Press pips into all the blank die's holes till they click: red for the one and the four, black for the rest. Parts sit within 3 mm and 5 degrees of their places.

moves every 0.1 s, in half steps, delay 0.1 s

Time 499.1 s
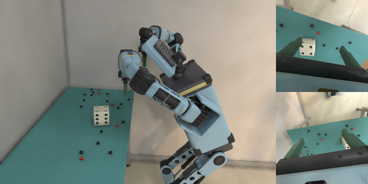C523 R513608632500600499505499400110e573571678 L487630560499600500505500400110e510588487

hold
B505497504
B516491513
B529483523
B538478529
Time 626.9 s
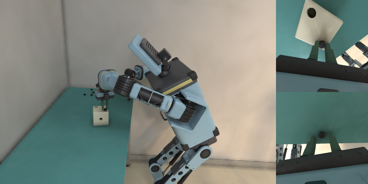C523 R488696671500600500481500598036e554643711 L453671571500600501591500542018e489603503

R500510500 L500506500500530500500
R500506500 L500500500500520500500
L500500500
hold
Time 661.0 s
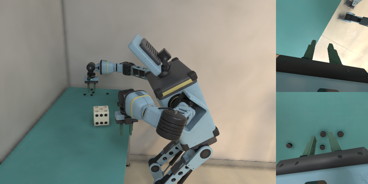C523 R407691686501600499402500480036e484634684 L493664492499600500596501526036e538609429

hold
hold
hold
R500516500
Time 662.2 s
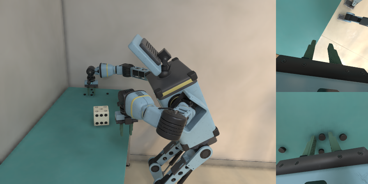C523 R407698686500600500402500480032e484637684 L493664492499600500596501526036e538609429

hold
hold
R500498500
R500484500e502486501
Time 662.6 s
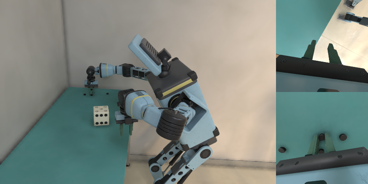C523 R407698686500600500402500480019e484637684 L493664492499600500596501526036e538609429

R502468496
R511450470
R520442441
R525442423
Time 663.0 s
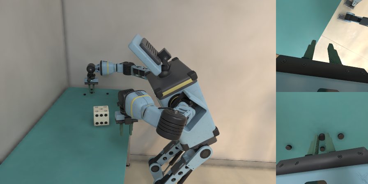C523 R409688679500600500402500480019e486632686 L493664492500600500596501526036e538609429

R526450417500500500500
R526458412
R527464410
R527470409
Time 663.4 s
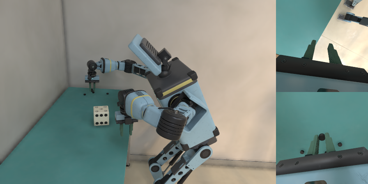C523 R415679660500600500402500480019e487629687 L493664492500600500596500526036e538609429

R528472407e488484488
R529476405
R529478405
R527480406
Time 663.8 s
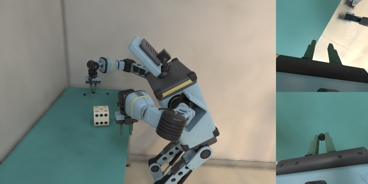C523 R421673639499600500402499480019e483626683 L493664492499600500596501526036e538609429

R527486406
R527488404
R527488404
R527492404
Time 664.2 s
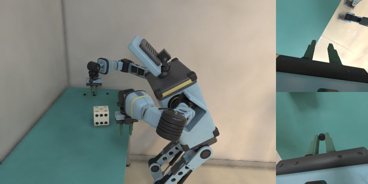C523 R426670617500600500402500480019e477625675 L493664492499600500596501526036e538609429

R527494404e470486447
R529498405
R529502405
R527506410
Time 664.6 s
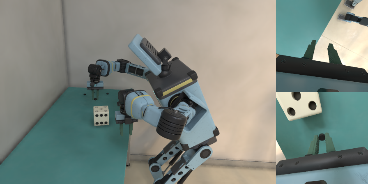C523 R433669596500600500402500480019e471623663 L493664492500600500596500526036e538609429

R521504421500500500500
R517504444
R510504467
R504502484
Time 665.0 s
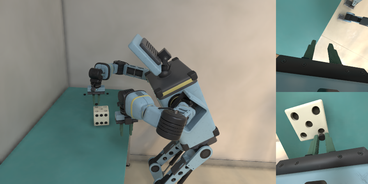C523 R436670583500600500402500480019e467623653 L493664492500600500596501526036e538609429

hold
R500500500
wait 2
R500506500
R501512498498500499500
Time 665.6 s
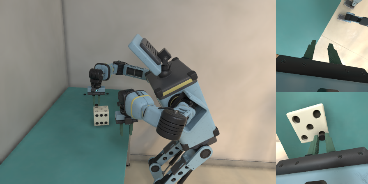C523 R436670582500600500402500480019e467623653 L493664492499600500596501526036e538609429

R501516498498508499500
R500516500500516500500
R500512500500526500500
R500506500500530500500
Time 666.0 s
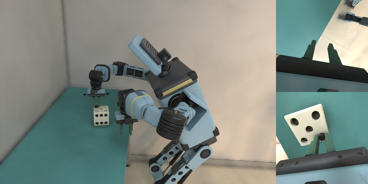C523 R437673582500600499401500489019e467625653 L493664492499600500596501526036e538609429

R500506500500520500500
hold
R500500500
hold
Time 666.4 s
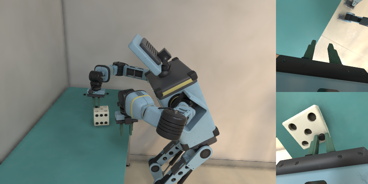C523 R437674582500600499400500500019e467625653 L493664492499600500596501526036e538609429

R500500500500500500510
R500500500500500500506
hold
hold
hold
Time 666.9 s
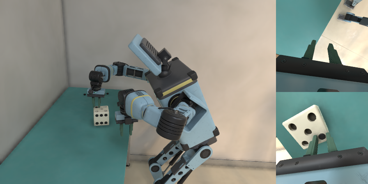C523 R437674582500600499400500500024e467625653 L493664492499600500596501526036e538609429

R500494500
R500488500500500500484
hold
R500502500
R500514500e501500503
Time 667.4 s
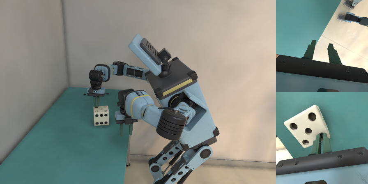C523 R437672582500600499400500500007e467624653 L493664492499600500596501526036e538609429

R500524500
R500524500
R500528500
R500514500
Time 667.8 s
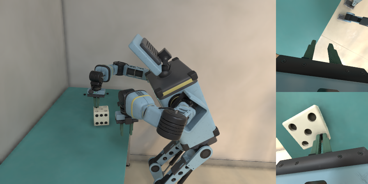C523 R437674582499600499400499500007e467624653 L493664492499600500596501526036e538609429

R501498507
R500488540
R502478577499500502529
R505482598
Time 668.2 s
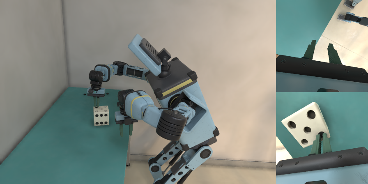C523 R436672588500600500400500500007e470624660 L493664492500600500596500526036e538609429

R503492606
R503500606e547500581
R503502606
R503504606
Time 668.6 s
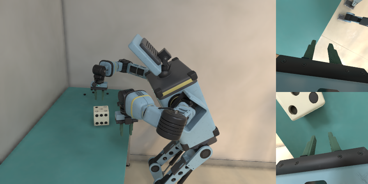C523 R437671611499600499400499500036e480624679 L493664492499600500596501526036e538609429

R503508606
R501510606
R501512606
R503514606
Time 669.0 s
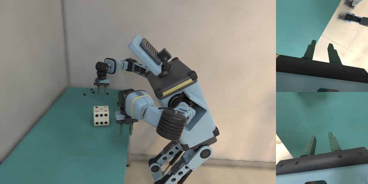C523 R438673635499600499400499500036e493627692 L493664492499600500596501526036e538609429

R503516606
R502518604
R500522603e548504530
R500526603e547502528
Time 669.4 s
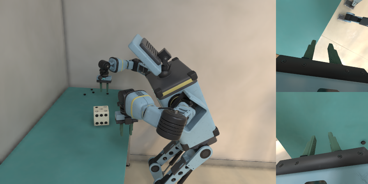C523 R439676659500600499400500500036e505630701 L493664492499600500596501526036e538609429

R501528601
R502532599
R500536598
R502542590
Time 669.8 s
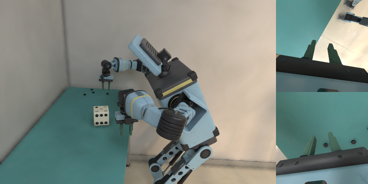C523 R440683681500600499400500500036e514631706 L493664492499600500596501526036e538609429

R500544576
R501534552
R501522530
R501512512
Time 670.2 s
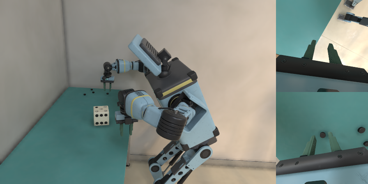C523 R440691696500600499400500500036e517633707 L493664492499600500596501526036e538609429

hold
R500500500
hold
R498502499
R498516499
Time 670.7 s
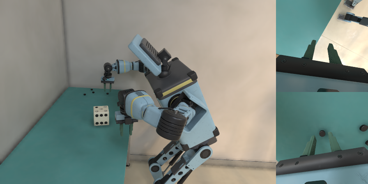C523 R440692697500600500400500500036e517633707 L493664492499600500596501526036e538609429

R498528499
R500526500
R500518500
R500508500
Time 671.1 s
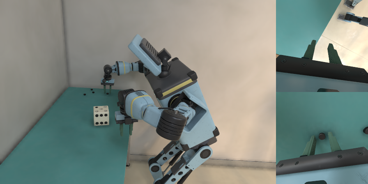C523 R440698697500600500400500500036e516634707 L493664492499600500596501526036e538609429

hold
hold
R500500500500500500474
hold
hold
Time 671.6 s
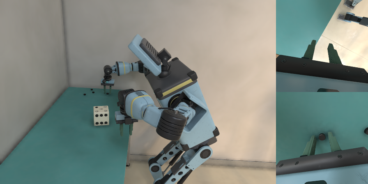C523 R440698697500600500400500500022e516634707 L493664492499600500596501526036e538609429

hold
R500492500
R500476500
R501458480
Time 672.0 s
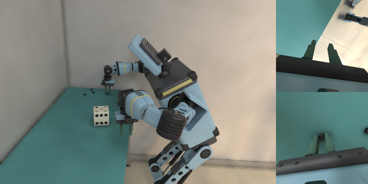C523 R440697697500600500400500500018e516633707 L493664492499600500596501526036e538609429

R506444447
R510442422501500498500
R510448411
R510456407e477484493
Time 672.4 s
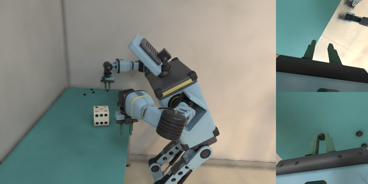C523 R441685684500600500400500501018e514632706 L493664492499600500596501526036e538609429

R511462405
R510468402500500500500
R511474401
R512476399
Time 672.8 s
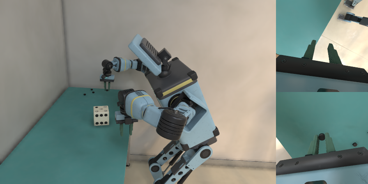C523 R443677663500600500400500501018e507629702 L493664492500600500596501526036e538609429

R510478398
R510480398
R510482398e447484463
R510486398e444480455
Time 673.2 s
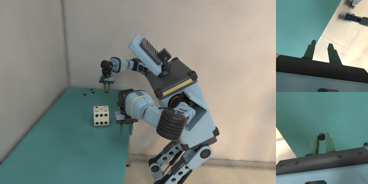C523 R445672640500600500400500501018e495627695 L493664492500600500596501526036e538609429

R510488398
R510492398
R510496398
R510496398
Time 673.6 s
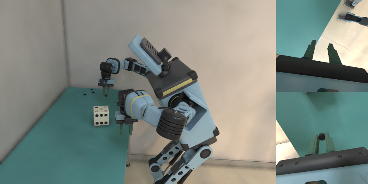C523 R448670617500600500400500501018e483624682 L493664492500600500596501526036e538608429

R511498396e448484425
R511502401
R510504409
R507504428
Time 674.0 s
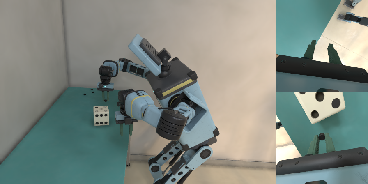C523 R450670594500600500400500501018e472622665 L493664492500600500596500526036e538609429

R504504451
R502504474 L500500500
hold
hold
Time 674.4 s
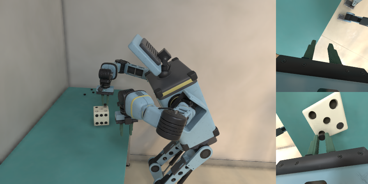C523 R451670585500600500400500501018e469622659 L493664492499600500596501526036e538609429

hold
R500506500
R501512498498502499500
R500516500498508499500
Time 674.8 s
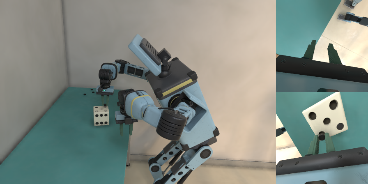C523 R451671585500600500400500501018e469623660 L493664492499600500596501526036e538609429

R500516500500516500500
R500510500500526500500
R500508500500530500500
R500502500500520500500
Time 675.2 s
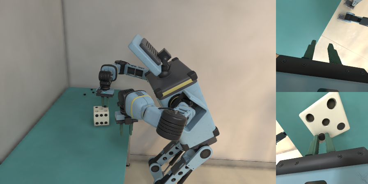C523 R451674585500600499401500516018e469624660 L493664492499600500596501526036e538609429

hold
hold
R500502500500500500510
R500502500499500502507
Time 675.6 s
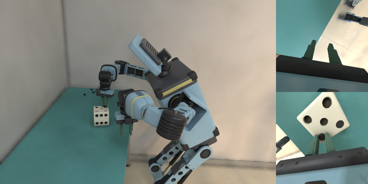C523 R451674585500600499402500522019e469624660 L493664492499600500596501526036e538609429

hold
R500502500500500500500
hold
R500496500
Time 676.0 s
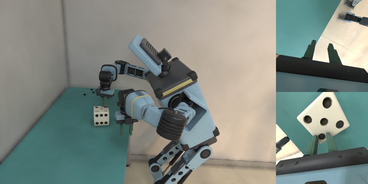C523 R451674585500600499402500522025e469624660 L493664492499600500596501526036e538609429

R500490500500500500483
hold
R498500499
R498514499
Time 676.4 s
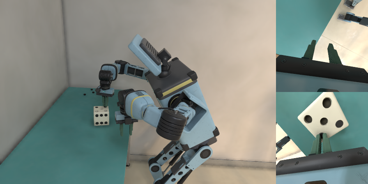C523 R451673585500600499402500522007e469623660 L493664492499600500596501526036e538609429

R500524500
R500524500
R500528500
R500516500
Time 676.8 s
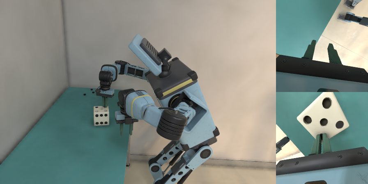C523 R451674585499600499402500522007e469624660 L493664492499600500596501526036e538609429

R498502508
R487490536e514488529
R474480570499500502529
R467482589
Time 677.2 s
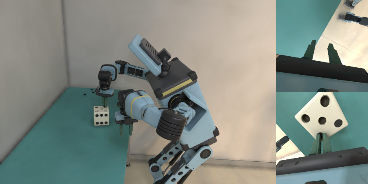C523 R448672590500600499402500522007e472622666 L493664491499600500596501526036e538608429

R466494595
R464496596
R463500598
R463502598
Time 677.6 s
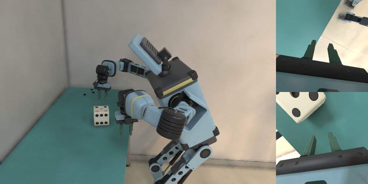C523 R441671611500600499402500522036e481625680 L493664492499600500596501526036e538608429

R464504596
R462508595
R462508595
R464510596e525498526
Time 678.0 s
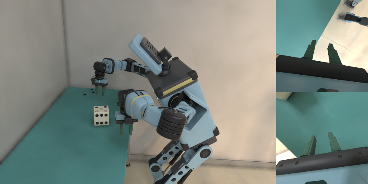C523 R433672633500600499402500522036e488627688 L493664492499600500596501526036e539608429

R464512596
R462512595502500501500
R462516595
R463520593
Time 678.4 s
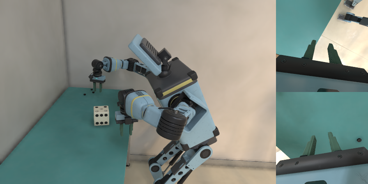C523 R425675655500600499402500522036e492628692 L493664492499600500596501526036e539609429

R465522594
R465524594
R463526593
R462530590
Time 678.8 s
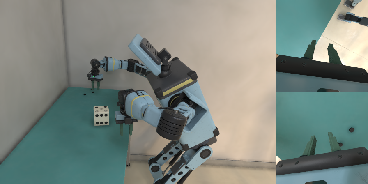C523 R417680676500600500402500522036e492630692 L493664492499600500596501526036e538609429

R464536587
R467540580
R470540570
R479532547
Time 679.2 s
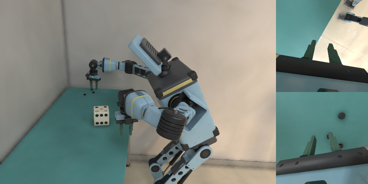C523 R410688695500600500402500522036e486633686 L493664492499600500596501526036e538609429

R488522525
R493510510
hold
R498500499
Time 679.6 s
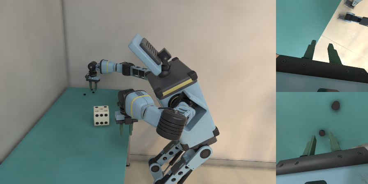C523 R408692700500600500402500522036e483634683 L493664492499600500596501526036e538609429

hold
R500504500
R500516500
R501530498
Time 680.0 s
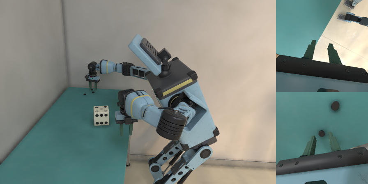C523 R408694700500600500402500522036e483635683 L493664492499600500596501526036e538609429

R501530498
R500520500
hold
R500502500
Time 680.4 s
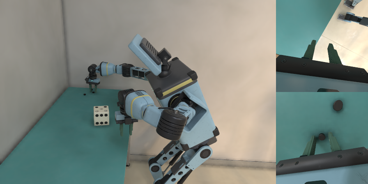C523 R408698700500600500402500522036e483637683 L493664492499600500596501526036e538609429

R500500500498500499474
hold
hold
hold
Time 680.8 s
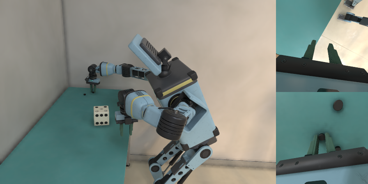C523 R408698700500600500402500522019e483637682 L493664492499600500596501526036e538609429

R500498500
R501484498
R502466492
R512452468
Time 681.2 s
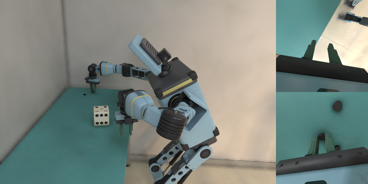C523 R408695699500600500402500522018e483635683 L493664492499600500596501526036e538609429

R521446439e533470537
R528448420
R532454409501500498500
R530460403
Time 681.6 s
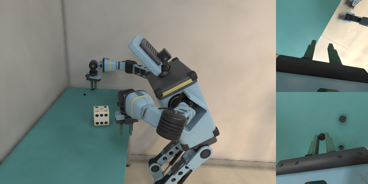C523 R413683683500600500402500521018e490630690 L493664492499600500596501526036e538609429

R531466402
R532470400
R533474398
R531478397
